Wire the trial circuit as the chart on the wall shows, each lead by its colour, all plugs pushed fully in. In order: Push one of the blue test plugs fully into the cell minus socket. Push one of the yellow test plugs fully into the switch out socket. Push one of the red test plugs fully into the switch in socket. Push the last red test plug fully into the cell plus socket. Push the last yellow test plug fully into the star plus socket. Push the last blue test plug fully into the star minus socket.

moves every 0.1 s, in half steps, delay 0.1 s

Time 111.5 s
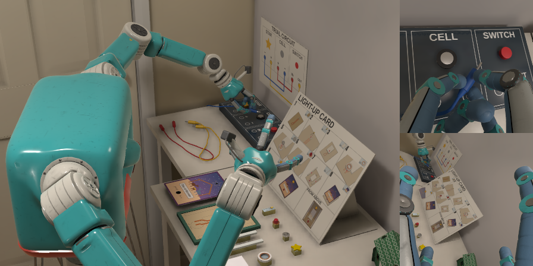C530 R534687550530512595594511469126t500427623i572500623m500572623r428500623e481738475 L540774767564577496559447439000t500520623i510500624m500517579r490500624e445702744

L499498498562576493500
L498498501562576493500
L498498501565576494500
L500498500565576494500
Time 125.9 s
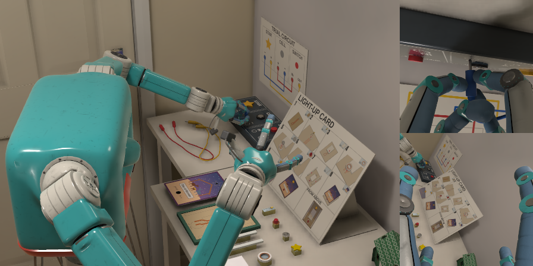C530 R534687550530512595594511469126t500427623i572500623m500572623r428500623e481738476 L537778761579548537439570539000t500520623i508500620m500517579r486500624e429724742

Lt500499500i511500504
Lt500498499
Lt500499500i501500500
Lt500501500i495500499r502500499
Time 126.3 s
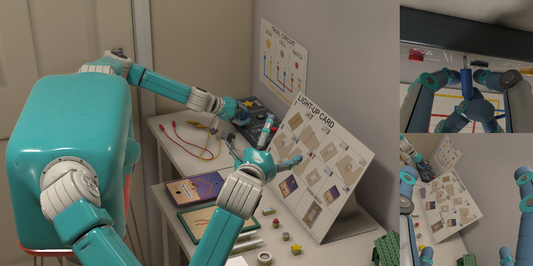C530 R534687550530512595594511469126t500427623i572500623m500572623r428500623e481738476 L537778761579548537439570539000t500519623i518500624m500517579r490500622e429724742

Li493500499
Li494500499
hold
hold
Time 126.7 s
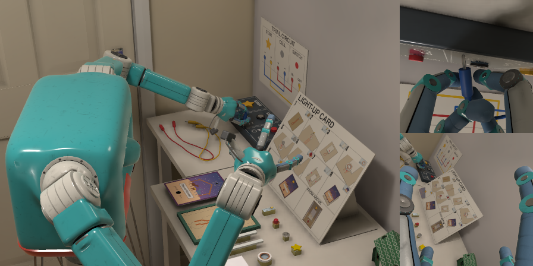C530 R534687550530512595594511469126t500427623i572500623m500572623r428500623e481738476 L537778761579548537440570539000t500520623i512500623m500517579r492500622e429724742

Li499500500
hold
Li499500500m500499508
Lm500497510
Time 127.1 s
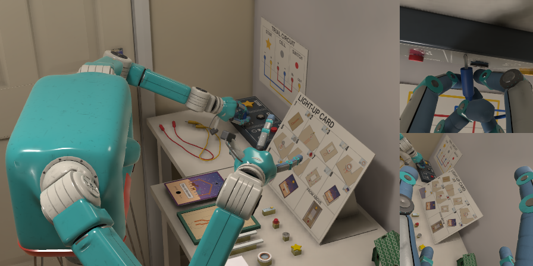C530 R534687550530512595594511469126t500427623i572500623m500572623r428500623e481738476 L537778761579548537440570539000t500520623i511500623m500517581r492500622e429724742

Lm500497510
Lm500497509
Lm500499507
Lm500499506
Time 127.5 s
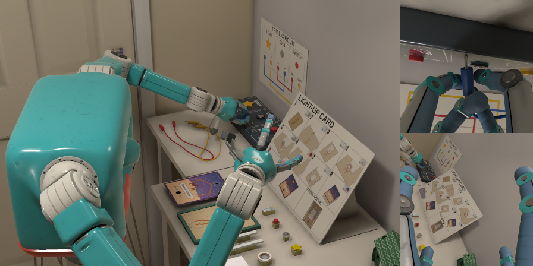C530 R534687550530512595594511469126t500427623i572500623m500572623r428500623e481738476 L537778761579548537440570539000t500520623i510500623m500514593r492500622e429724742

Lm500499506
Lm500499506
Lm500499505
hold
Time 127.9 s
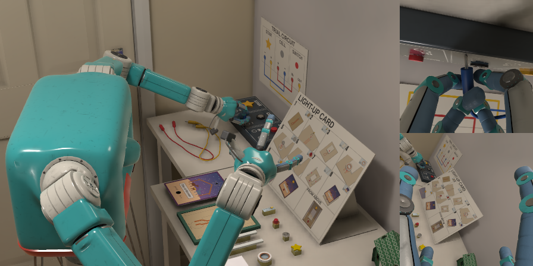C530 R534687550530512595594511469126t500427623i572500623m500572623r428500623e481738476 L537778761579548537440570539000t500520623i510500623m500513600r492500622e429724742

Lm500499502
Lm500498503
Lm500498504
Lm500495508
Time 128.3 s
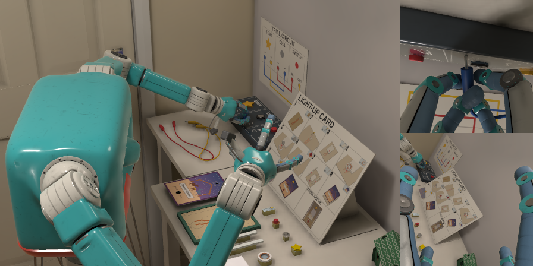C530 R534687550530512595594511469126t500427623i572500623m500572623r428500623e481738476 L537778761579548537440570539000t500520623i510500623m500513602r491500622e429724742

Lm500494508
Li499500500m500493509
Lm500492509
Li497500499m500492508
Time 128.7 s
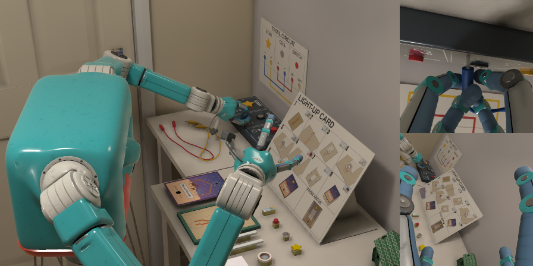C530 R534687550530512595594511469126t500427623i572500623m500572623r428500623e481738476 L537778761579548537440570539000t500520623i512500624m500511607r490500623e429724742

Li495500498m500492506
hold
hold
hold
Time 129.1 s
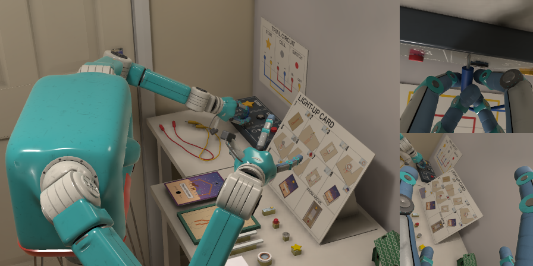C530 R534687550530512595594511469126t500427623i572500623m500572623r428500623e481738476 L537778761579548537439570539000t500520623i512500625m500509607r490500623e429724742

hold
L500492500
L499486498
L497478499498500501500
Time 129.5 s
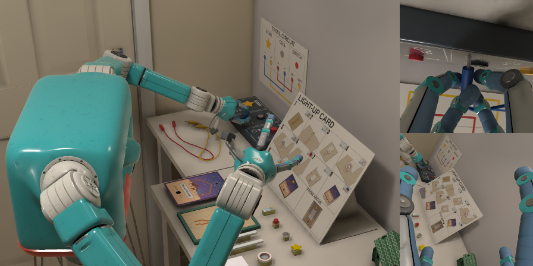C530 R534687550530512595594511469126t500427623i572500623m500572623r428500623e481738476 L538777761579548537440570539000t500520623i512500625m500509607r490500623e429723743

L495470498495500503500
L495462496488498507500
L492460493482496510500
L490460490475496513500
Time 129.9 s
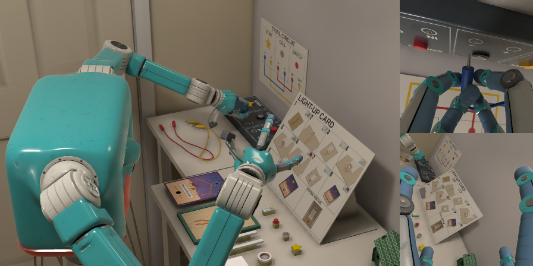C530 R534687550530512595594511469126t500427623i572500623m500572623r428500623e481738476 L537771760577554534436570532000t500520623i512500625m500509607r490500623e430712745

L486462487471496514500
L486460487469496514500
L486462487467494515500
L486460487467494515500
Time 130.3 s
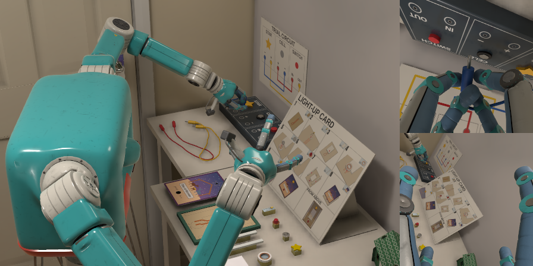C530 R534687550530512595594511469126t500427623i572500623m500572623r428500623e481738476 L534763757569569523428568514000t500520623i512500625m500509607r490500623e433693745

L483462486467494515500
L484462488467494515500
L486462487467494515500
L488466486469496514500
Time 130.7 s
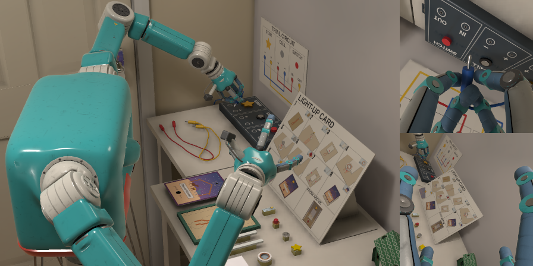C530 R534687550530512595594511469126t500427623i572500623m500572623r428500623e481738476 L531756754560580509420560496000t500520623i512500625m500509607r490500623e433683743

L491470487474496512500
L493478490481498508500
L494484494488498507500
hold
